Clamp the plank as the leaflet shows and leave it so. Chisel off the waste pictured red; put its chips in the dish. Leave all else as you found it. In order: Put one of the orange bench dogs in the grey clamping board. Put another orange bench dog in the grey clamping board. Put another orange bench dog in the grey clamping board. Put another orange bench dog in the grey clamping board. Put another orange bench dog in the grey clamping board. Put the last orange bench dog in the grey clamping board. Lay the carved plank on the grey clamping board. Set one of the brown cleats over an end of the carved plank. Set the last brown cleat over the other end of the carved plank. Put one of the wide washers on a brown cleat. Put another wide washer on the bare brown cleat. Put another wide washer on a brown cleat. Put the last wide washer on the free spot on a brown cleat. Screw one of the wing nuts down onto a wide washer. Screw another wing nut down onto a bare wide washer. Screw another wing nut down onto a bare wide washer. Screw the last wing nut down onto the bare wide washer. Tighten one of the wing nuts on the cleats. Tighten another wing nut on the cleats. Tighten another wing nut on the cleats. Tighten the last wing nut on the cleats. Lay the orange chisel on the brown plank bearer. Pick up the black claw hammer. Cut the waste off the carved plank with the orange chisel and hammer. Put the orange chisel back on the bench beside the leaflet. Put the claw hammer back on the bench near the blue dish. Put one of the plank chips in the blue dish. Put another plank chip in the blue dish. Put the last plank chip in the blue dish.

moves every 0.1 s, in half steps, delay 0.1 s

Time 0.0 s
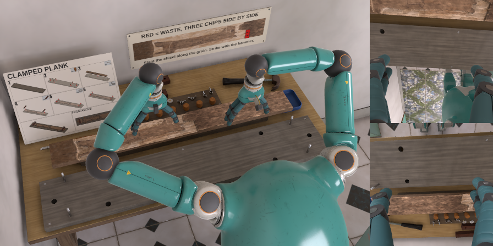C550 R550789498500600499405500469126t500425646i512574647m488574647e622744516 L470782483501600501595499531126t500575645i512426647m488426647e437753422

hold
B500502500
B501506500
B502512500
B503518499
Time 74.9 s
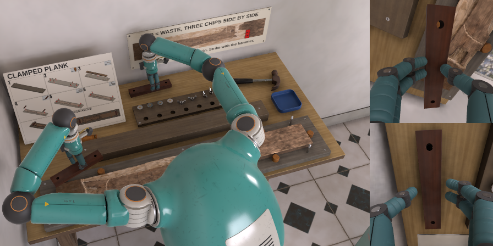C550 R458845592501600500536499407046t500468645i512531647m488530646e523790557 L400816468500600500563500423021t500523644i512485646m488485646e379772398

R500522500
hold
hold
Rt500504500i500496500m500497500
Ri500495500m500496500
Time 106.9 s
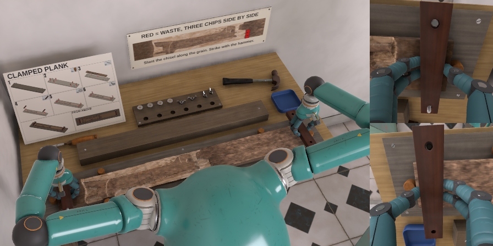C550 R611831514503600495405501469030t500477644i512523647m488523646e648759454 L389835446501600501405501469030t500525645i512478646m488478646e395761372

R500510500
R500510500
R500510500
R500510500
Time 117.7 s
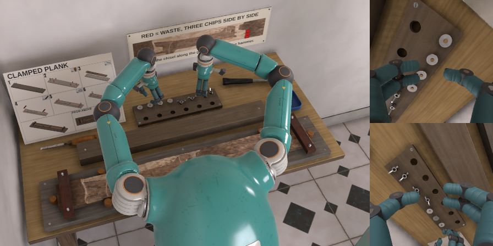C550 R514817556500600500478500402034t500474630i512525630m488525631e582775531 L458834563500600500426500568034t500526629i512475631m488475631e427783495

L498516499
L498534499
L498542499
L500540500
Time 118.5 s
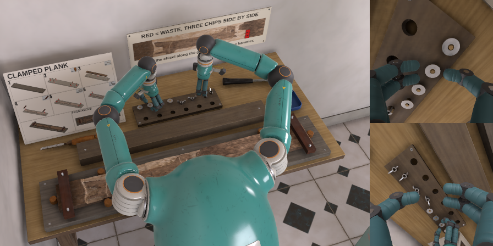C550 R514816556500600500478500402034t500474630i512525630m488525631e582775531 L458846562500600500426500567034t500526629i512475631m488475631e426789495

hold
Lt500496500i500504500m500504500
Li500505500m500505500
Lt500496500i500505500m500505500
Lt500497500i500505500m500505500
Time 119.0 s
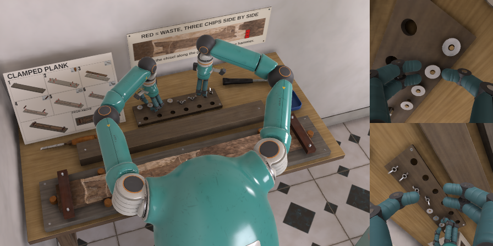C550 R514816556500600500478500402034t500474630i512525630m488525631e582775531 L458846562500600500426500567026t500523629i512479631m488479631e426789495

Lt500497500i500505500m500505500
Lt500497500i500505500m500505500
Lt500497500i500505500m500505500
Lt500496500i500505500m500505500
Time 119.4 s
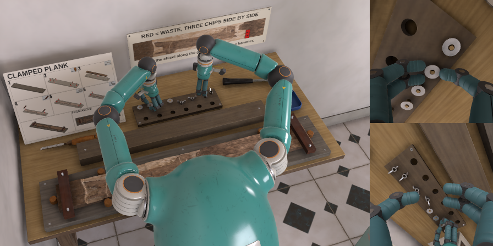C550 R514816556500600500478500402034t500474630i512525630m488525631e582775531 L458846562500600500426500567017t500520630i512485631m488485631e426789495

Lt500496500i500505500m500505500
Lt500501500i500505500m500505500
Li500505500m500500499
Li500505500m500499500
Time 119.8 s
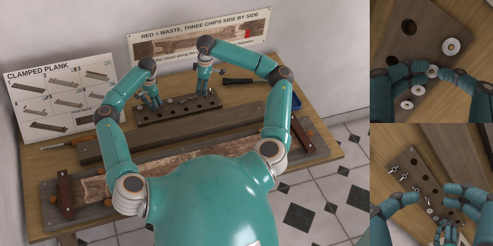C550 R514816556500600500478500402034t500474630i512525630m488525631e582775531 L458845562500600500426500568012t500519630i512490631m488489631e426789495

Li500505500m500498500
Lt500497499i500501499m500501500
Lt500495499i500501499m500503499
Lt500494498
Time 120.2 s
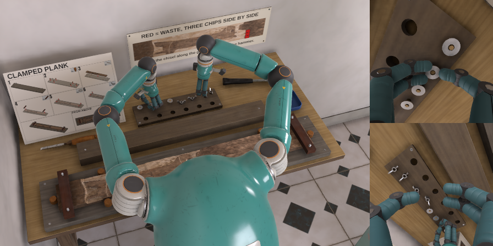C550 R514816556500600500478500402034t500474630i512525630m488525631e582775531 L458845562500600500426500567011t500518629i512492631m488488630e426789495

L500500500i500502499m500504499
L500494500
L500488500m500503499
L500480500t500497499i500502499
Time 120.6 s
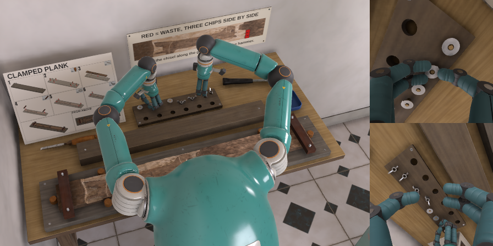C550 R514817556500600499478500402034t500474630i512525630m488525631e582775531 L458844562500600500426500567011t500518630i512492631m488488631e426788495

L500474500
L500468500
L500466500
L500478500
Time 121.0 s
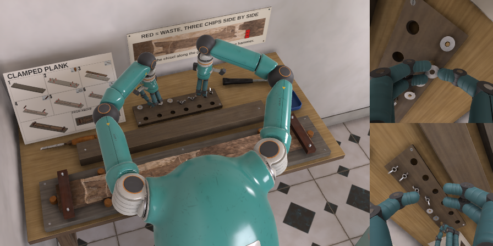C550 R514816556500600500478500402034t500474630i512525630m488525631e582775531 L458838562500600500426500567011t500518630i512492631m488488631e426785495

hold
hold
R481500504 L502478501
R457500507 L500452500
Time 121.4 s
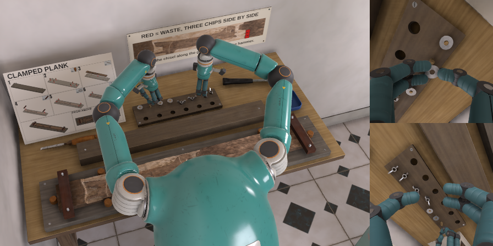C550 R513816557500600499478500402034t500474630i512525630m488525631e581775531 L458835562500600500426500567011t500518630i512492631m488488631e427784495

R433500510 L497428493
R418500514 L495418482
R411498514 L490430454
R408500515 L482452427
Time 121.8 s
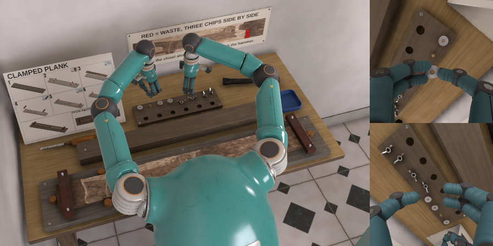C550 R496816559500600499478499402034t500474630i512525630m488525631e563775533 L457819557500600500426500568011t500518630i512492631m488488631e423776492

R407502516 L473476412
R408506515 L464492408t500496498i500502498
R419528513 L444500423
R434554511e433516481 L423502443i500503498m500504498
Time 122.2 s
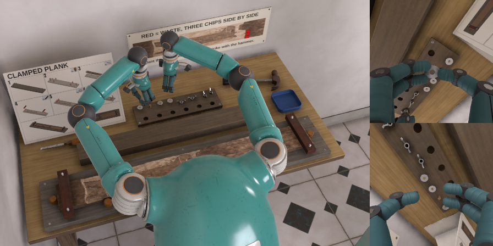C550 R476819562500600499478499402034t500474630i512525630m488525631e542775530 L449816539500600501426499568011t500518630i512492631m488488631e404775481

R452570511 L415502462i500502498m500503498
R466572508 L416500474t500497499i500502499m500503499
R478560504502500501500 L432500483
R486542503 L453500487
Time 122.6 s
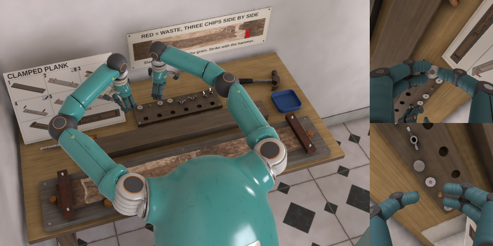C550 R468834564500600499478499402034t500474630i512525630m488525631e533782527 L431816533500600500426500568011t500518630i512491631m488488631e393775471

R493522503 L476502493
hold
hold
hold
R501516498
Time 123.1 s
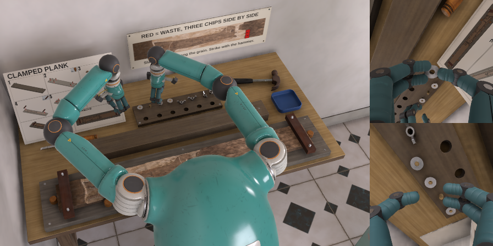C550 R467837564500600499478499402034t500474630i512525630m488525631e532783527 L428817532500600500426500568011t500517630i512492631m488488631e392776469

R503532499
R502540501
R501536503
R500530500
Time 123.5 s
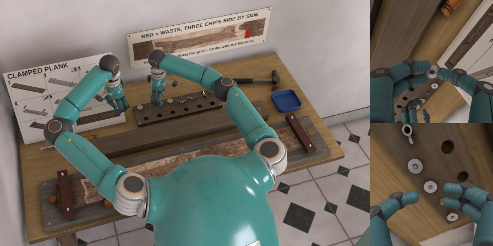C550 R467843564500600499478499402034t500474630i512525630m488525631e533788527 L428817532500600500426500568011t500517630i512492631m488488631e392776469

R500524500
hold
R500504500
hold
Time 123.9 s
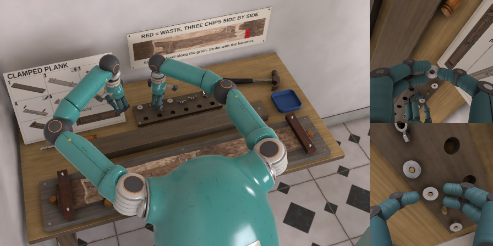C550 R468847564500600499478499402034t500474630i512525630m488525631e533789527 L428817532500600500426500568011t500517630i512492631m488488631e392776469

hold
Rt500505500i500496500m500496500
Rt500506500i500495500m500495500
Ri500495500m500495500
Rt500503500i500495500m500495500
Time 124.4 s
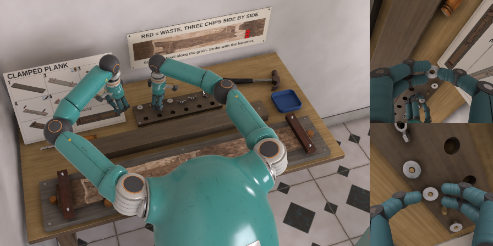C550 R468847564500600499478499402025t500479630i512521630m488521631e533789528 L428817532500600500426500568011t500517630i512492631m488488631e392776469

Rt500502500i500495500m500495500
Rt500502500i500495500m500495500
Rt500503500i500495500m500495500
Rt500504500i500495500m500495500
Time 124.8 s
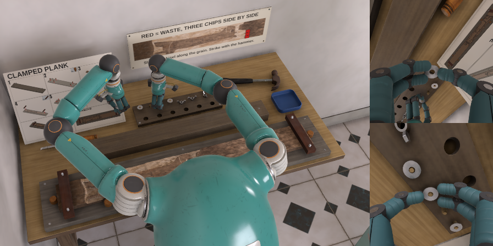C550 R468847564500600499478499402017t500481630i512515631m488515631e533789528 L428817532500600500426500568011t500517630i512492631m488488631e392776469

Rt500504500i500495500m500495500
Rt500499500i500499500m500499500
R500500500t500501498i500499499m500498499
Rt500503497i500498498m500498498
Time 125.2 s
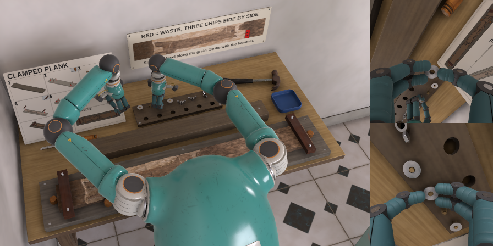C550 R468847564500600499478499402014t500482630i512513631m488513631e533789528 L428817532500600500426500568011t500517630i512492631m488488631e392776469

R500498500
R500492500t500504498i500497498m500497498
R500486500t500504499i500497499
R500480500
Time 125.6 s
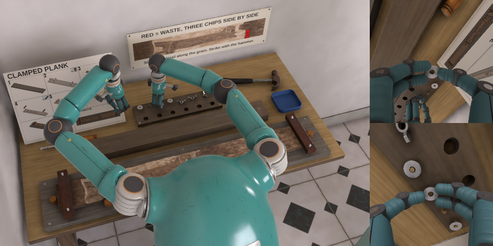C550 R468846564500600499478499402014t500482629i512513630m488513631e533789528 L428817532500600500426500568011t500517630i512492631m488488631e392776469

R498476499
R498470499
R500466500
R500476500
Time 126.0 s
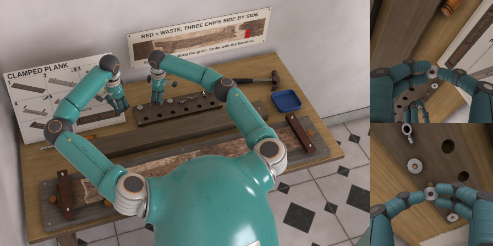C550 R467839564500600500478499402014t500483630i512513631m488513631e532786527 L428817532500600500426500568011t500517630i512492631m488488631e392776469

hold
hold
hold
R501474498 L494498491
R504446498 L486498481
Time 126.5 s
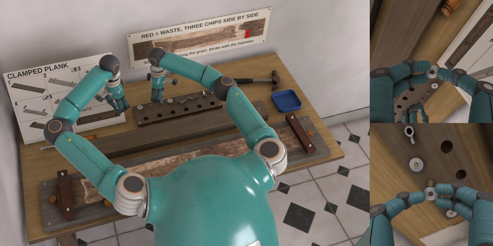C550 R468837564500600499478499402014t500483630i512513631m488513631e532784527 L428817531500600500426500568011t500517630i512492631m488488631e391776468

R511418495e508448498 L481500470
R524410492 L476500464
R557424488 L470500458
R586454481 L468502454
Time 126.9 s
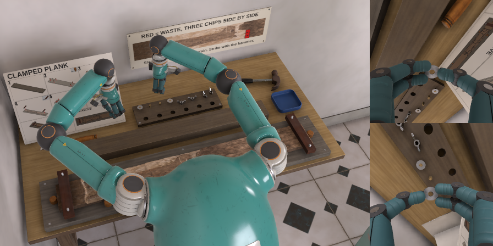C550 R474819562500600500478500402014t500483630i512513631m488513631e539774529 L423816524500600500426500568011t500517630i512492631m488488631e386775461

R604480479 L468500451
R608496477 L466498450
R609502478e618504508 L464498449
R611502476e618498498 L464500449
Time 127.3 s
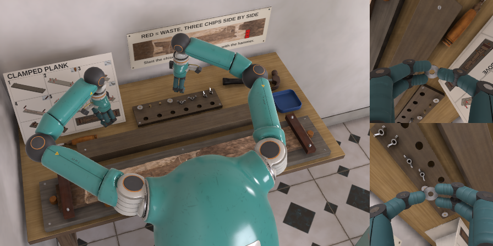C550 R497816558500600500478500402014t500483630i512513631m488513631e566775533 L415816513500600500426500568011t500517630i512492631m488488631e380774449

R611502476 L467500449
R611500476 L466498450
R611502476498502499500 L464500449
R609500478 L466500450
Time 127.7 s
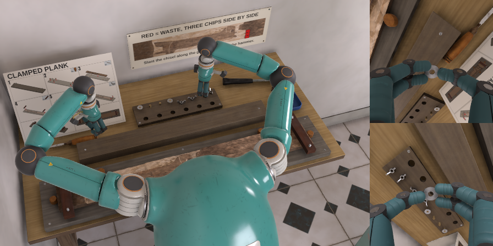C550 R521816552500600501478501403013t500483630i512513631m488513631e590775529 L408816502500600500426500568011t500517630i512492631m488488631e376773436

R609500478 L466500450
R611500476e596488447 L466500450
R609500475 L466500450
R609500475 L464500449
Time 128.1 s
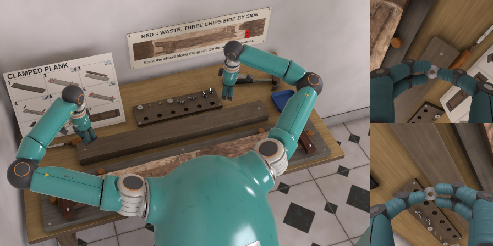C550 R545816547500600501477501403013t500483630i512513631m488513631e612773517 L400816491500600501426500568011t500517630i512492631m488488631e375770422

R608500477 L466500450
R609500478 L464502449
R608500477 L466508450
R609500478 L468514451497500501500
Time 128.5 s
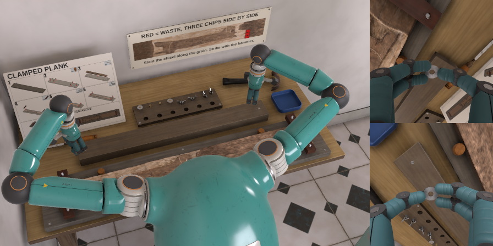C550 R568816542500600500477500403013t500483630i512513631m488513631e629770499 L393817480500600501426500568011t500517630i512492631m488488631e377767407

R609504478 L470520455
R609510478498502499500 L472524459
R601524476 L478526465e513494460
R588540480 L484526474e509498470
